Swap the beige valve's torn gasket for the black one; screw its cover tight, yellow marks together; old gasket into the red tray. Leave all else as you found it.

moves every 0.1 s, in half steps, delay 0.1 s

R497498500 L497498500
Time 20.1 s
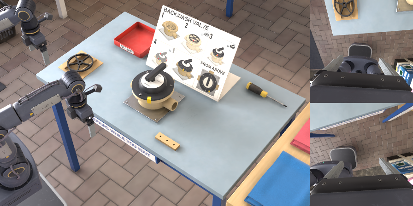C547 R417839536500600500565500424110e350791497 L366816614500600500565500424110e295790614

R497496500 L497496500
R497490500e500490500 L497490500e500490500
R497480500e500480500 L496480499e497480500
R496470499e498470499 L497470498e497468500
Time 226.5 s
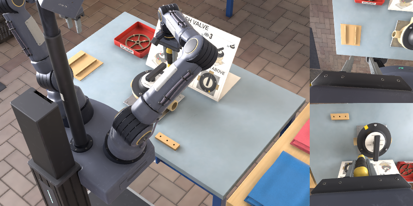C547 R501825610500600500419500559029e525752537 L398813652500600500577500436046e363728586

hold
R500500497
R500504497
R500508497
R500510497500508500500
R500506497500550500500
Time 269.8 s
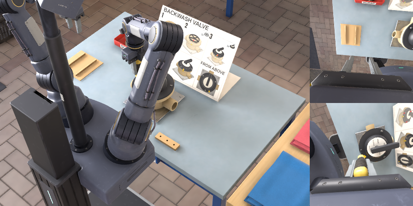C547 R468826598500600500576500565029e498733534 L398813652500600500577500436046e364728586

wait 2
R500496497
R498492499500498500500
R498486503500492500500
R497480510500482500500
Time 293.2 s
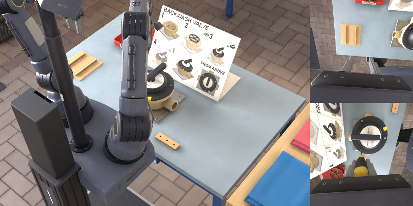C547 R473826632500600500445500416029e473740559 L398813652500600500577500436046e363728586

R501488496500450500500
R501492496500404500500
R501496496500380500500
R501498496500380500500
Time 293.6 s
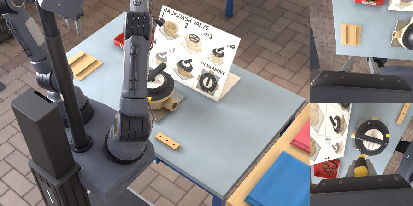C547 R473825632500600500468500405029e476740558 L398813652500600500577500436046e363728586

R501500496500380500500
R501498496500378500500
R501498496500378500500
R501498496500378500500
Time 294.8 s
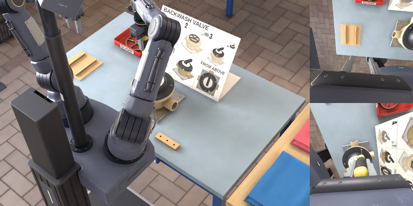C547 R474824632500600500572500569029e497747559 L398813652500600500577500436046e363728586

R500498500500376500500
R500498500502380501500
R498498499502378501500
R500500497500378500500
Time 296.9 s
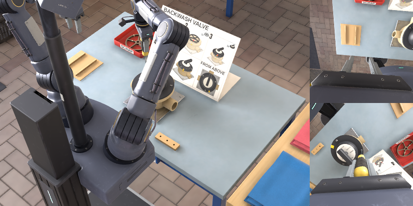C547 R474826632499600500482500598029e502751561 L398813652500600500577500436046e363728586

R498502496500624500500e475484497
R498502496500624500500
R500502497500624500500
R498502496500624500500
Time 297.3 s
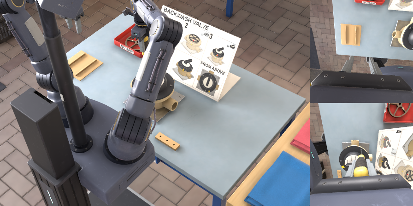C547 R474826632500600500564500577029e497747560 L398813652500600500577500436046e363728586

R498502496501624498500
R498502496501622498500
R500502497500624500500
R500502497500624500500
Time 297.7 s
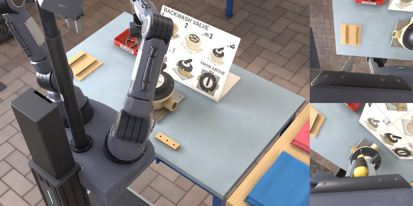C547 R473826632500600500600500497029e490744559 L398813652500600500577500436046e363728586

R500502497500624500500
R498502496501624498500
R500502497501622498500e470492500
R498502499500622500500
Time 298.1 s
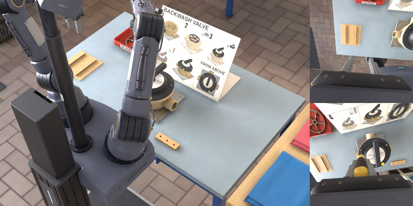C547 R473826632500600500569500427029e483741559 L398813652500600500577500436046e363728586

R500502500500622500500
R498502499501624498500
R500502497501614498500
R501502498500574500500
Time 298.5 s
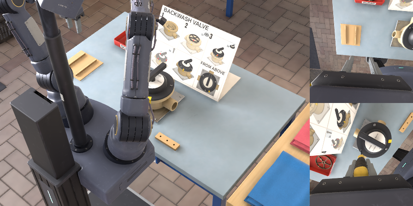C547 R473826632500600500475500403029e476740559 L398813652500600500577500436046e363728586

hold
hold
hold
R501494496
R501488496501492498500
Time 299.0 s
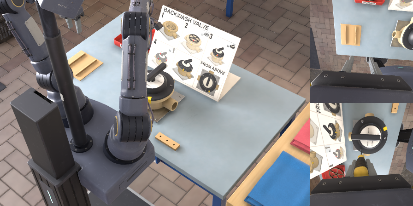C547 R473826633500600499446499416029e473740559 L398813652500600500577500436046e363728586

R501486496500450500500
R499492494500406500500
R501498496502382501500
R501498496500380500500
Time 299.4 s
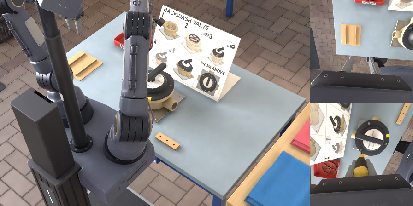C547 R473824632500600499468499405029e476740558 L398813652500600500577500436046e363728586

R501498496500380500500
R501498496500378500500
R501498496500380500500
R501498496500376500500
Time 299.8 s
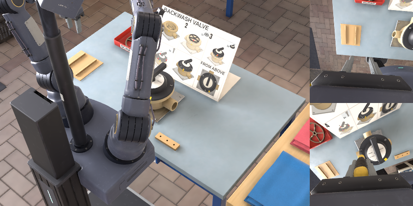C547 R473825632500600500561500421029e483741558 L398813652500600500577500436046e363728586

R502498497500378500500
R502500497500378500500
R502498497500378500500e538518505
R502498497500380500500
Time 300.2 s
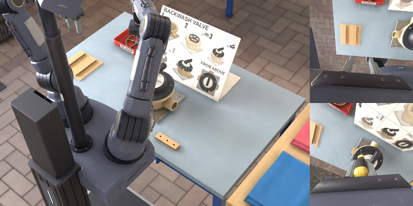C547 R473825632500600500600500500029e490743558 L398813652500600500577500436046e363728586

R501498498500380500500
R500500500500378500500
R501498498500378500500
R501498498500380500500
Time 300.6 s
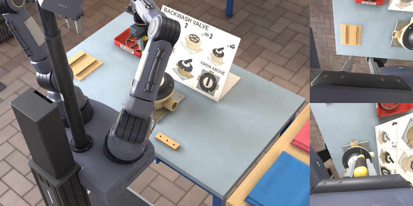C547 R473825632500600500563500578029e497747559 L398813652500600500577500436046e363728586

R501498498500380500500
R498498499500376500500
R498498499502376501500
R498500499502378501500
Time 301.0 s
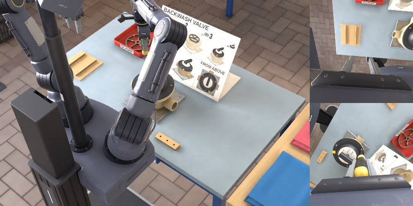C547 R474824632500600500480500598029e502751561 L398813652500600500577500436046e363728586

R500498497500376500500e526528509
R500498497500386500500
R498498499500430500500
R500498497500472500500
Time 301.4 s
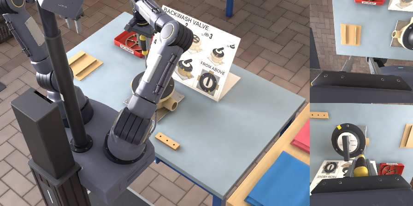C547 R473825633500600500412500547029e507756562 L398813652500600500577500436046e363728586

hold
hold
R500502497
R500504497
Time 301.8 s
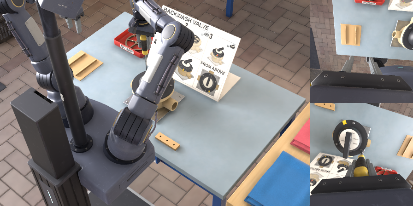C547 R473825633500600500407500536029e507757563 L398813652500600500577500436046e363728586

R500508497
R500510497500508500500
R501506498500548500500
R502506497500594500500
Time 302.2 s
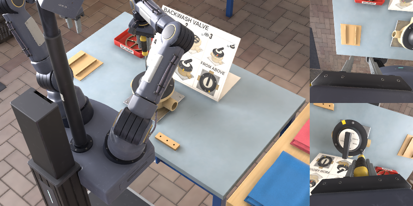C547 R473826633500600500407500538029e507757563 L398813652500600500577500436046e363728586

R501504496500616500500
R501504496501622498500
R501504496500622500500
R501504496500620500500
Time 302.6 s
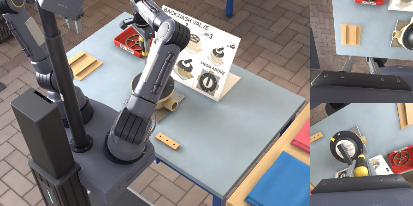C547 R474826632500600500458500591029e503753561 L398813652500600500577500436046e363728586

R501504496500590500500e487488498
R500504497501560498500
R500504497500546500500
R500504497500544500500
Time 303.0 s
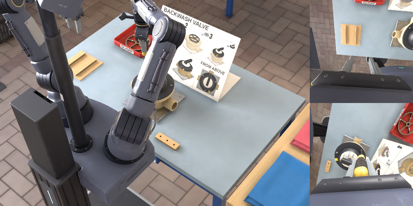C547 R474826632500600500523500597029e500749561 L398813652500600500577500436046e363728586

R501504496500544500500
R501504496501544498500
R500504497501544498500
R500504497500544500500
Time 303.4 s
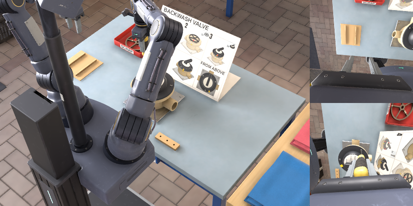C547 R474826632500600500549500587029e498748560 L398813652500600500577500436046e363728586

R500504497500544500500
R501504496502542501500
R501504496502534501500
R500504497500524500500
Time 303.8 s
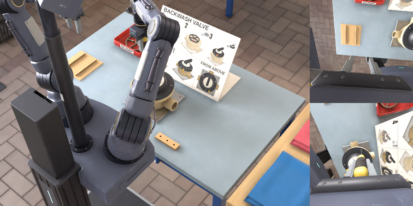C547 R474826632500600500575500566029e496746560 L398813652500600500577500436046e363728586

R500504497500518500500
R500504497500518500500
R500498497500498500500
hold
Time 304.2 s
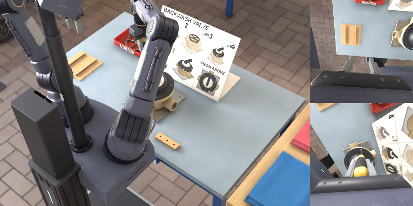C547 R474826632500600500583500556029e495746560 L398813652500600500577500436046e363728586

hold
hold
hold
R500494497
R501488496500502500500
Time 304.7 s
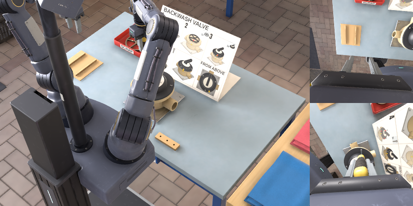C547 R473826632500600500581500558029e495746560 L398813652500600500577500436046e363728586

R502472494502506501500
R505456494504514505500 L501498496
R510440490506526509500 L513496489498494499500
R516430485508536513500 L526494482494488495510
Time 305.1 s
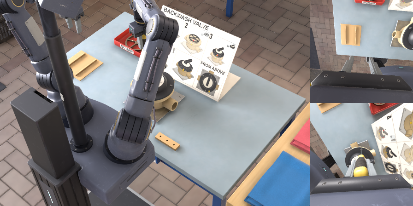C547 R474821632498600501584501554029e495744557 L398813652500600500577500436046e363728586

R519426477508542516500 L549492466490478490500
R525432469508546516500 L570488455485468487500
R533452455505544516500 L587484445480460483500
R541472441504542518500 L596482439477456484500
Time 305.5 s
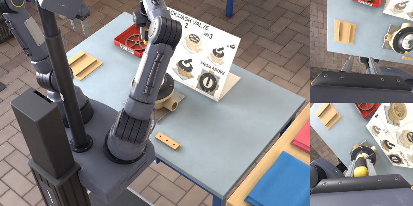C547 R477808629490599507595507531029e498738546 L406812647505600495584493446046e364728587

R548488431504540518500 L597482437475456484500
R551494426504540518500 L600482437472456484500
R554496423503538520500 L600482437471456486500
R554498423500538520500 L599480438469456488500
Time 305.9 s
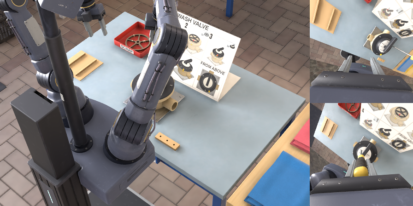C547 R488803614480597517598521498029e502732527 L429808634522595480595474482056e366728590

R551500423499538522500 L598480440468458489500
R550500425499538522500 L599480438465460490500
R551500426498536520500 L598480440464460491500
R551500426496536522500 L598480440463460493500
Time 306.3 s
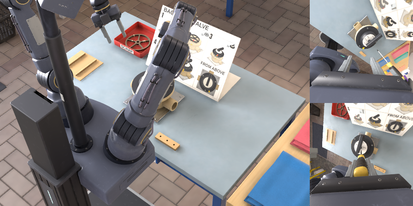C547 R497803600472593523590534474029e501730510 L447804622535589470594468514056e370728594

R546500430496534522500 L598480440460462493500
R541500436498530520500 L598478440459464495500
R531500451497522515500 L598478440458466497500
R520500470499514509500 L596478443457468498500
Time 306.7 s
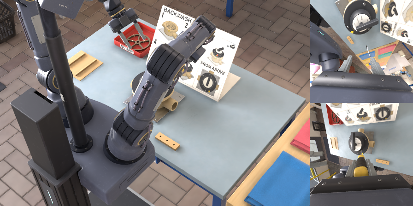C547 R509803584463588530572548450029e497729499 L471800608550575457582475552056e377728599

R508500486 L590480447458470499500
R501498496499502502500 L580480452462474497500
L559484463472482497500
L536490477481488499500
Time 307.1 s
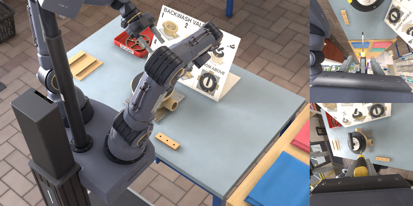C547 R512804580461587532566550445029e496729497 L490796597560561448568494573056e387729604

R498498499501500498500 L517494490
hold
hold
L497500500
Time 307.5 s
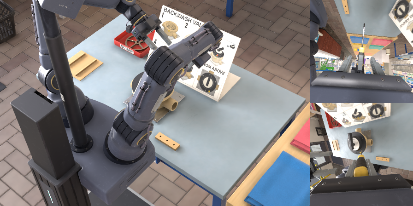C547 R512804580462587532567550444029e496729497 L496794594563556446564501576056e390729605

hold
hold
R496500499
hold
L496500499
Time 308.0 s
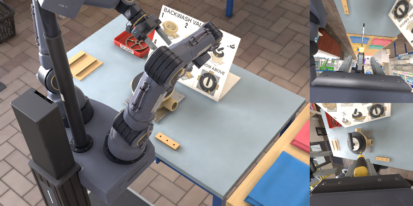C547 R512804580462587532567550444029e496729497 L496795594563556446564500576056e390729605

hold
hold
L498498499
L502502497
L510508490500498500500
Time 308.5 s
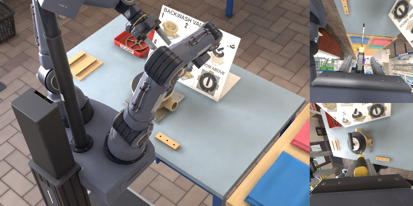C547 R512804580462587532567550444029e496729497 L495795594563556447564500576056e390729605

L522518479
R498498499 L534530467
L543538462498500499500
L545542458
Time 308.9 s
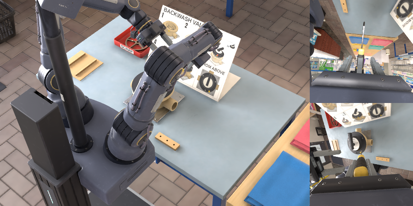C547 R512804580462587532567550444029e496729497 L501800589564556447564500577056e395730607

L543538462
L537532465
L526524474
L515514483
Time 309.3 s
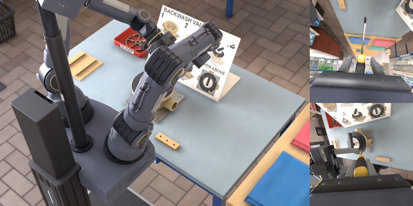C547 R512804580462587532567550444029e496729497 L510808582564555447564501577056e406733610

L506506492
hold
hold
L498498499500500500460
L498498499500500500460
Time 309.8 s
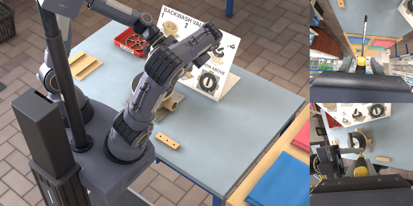C547 R512804580462587532567550444029e496729497 L512809580564555447564500577056e409734611

L497498500500500500460
L497498500500500500460
L497498500501500498461
hold
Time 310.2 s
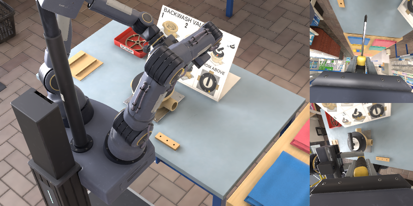C547 R512804580462587532567550444029e496729497 L512809580564555447564501577027e409734611

L497498498500500500500
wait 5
R497498500500500500527
hold
hold
hold
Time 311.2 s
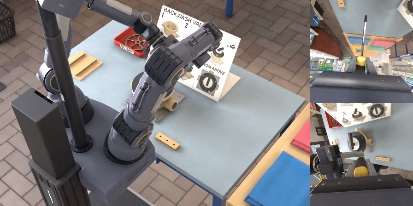C547 R512804580462587532567550445029e496729497 L512809580564555447564501577027e409734611

hold
hold
hold
hold
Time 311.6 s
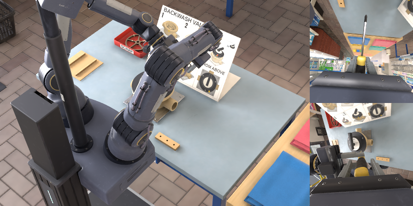C547 R512804580462587532567550445056e496729497 L512809580564555447564500577027e409734611

R500498497
R502488494
R508472489
R519450481
R529432474
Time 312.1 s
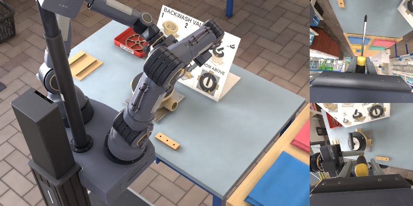C547 R514800578462587532567550445056e495728496 L512809580564555447564500577027e409734611

R534422470
R531424471
R521442478
R513462485
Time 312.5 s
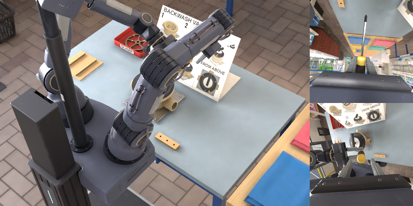C547 R521784573462587532567550445056e493728494 L512809580564555447564500577027e409734611

R505482494
R500494497
hold
hold
B501499497
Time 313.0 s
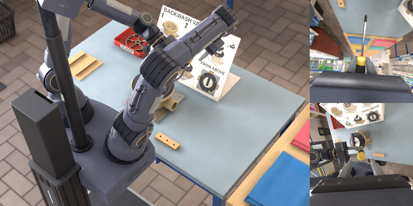C547 R522781571462587532567550445056e493728494 L512809580564555447564500577027e409734611

B502496490
B504491478
B506486466
B509482455
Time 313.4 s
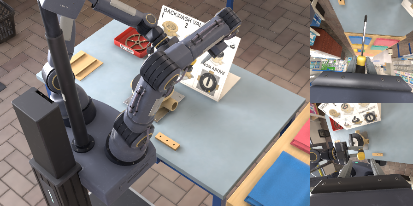C547 R525781568463587533565550442056e494728491 L515809577562555445566500575027e413734610

B511478447
B512474438
B512472431
B513469425
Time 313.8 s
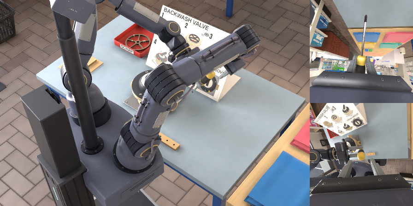C547 R542781545469587539554550432056e497728477 L534809556551555434578501562027e435734607

B514468422
B515467419
B514468421
B514468422
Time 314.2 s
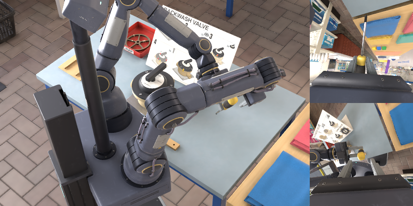C547 R555781515478587545539550423056e496728456 L549809528537556426589501545027e466734597

B513470427
B512472432
B511474438
B510479448
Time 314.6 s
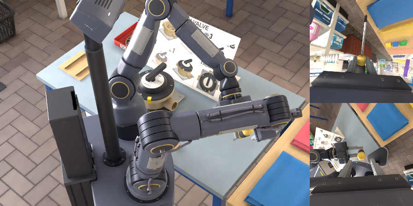C547 R561781481488587549521550416056e492728436 L559809494520555419597500524027e493734580

B508483458
B506487468
R498498503 B504492480
hold
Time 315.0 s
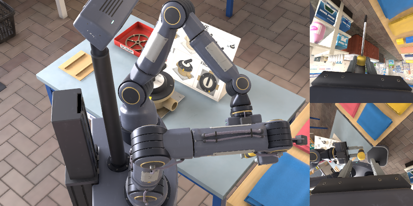C547 R562781460495587550509550414056e487728425 L561809473509556417599500511027e507734568

hold
hold
hold
L498500499
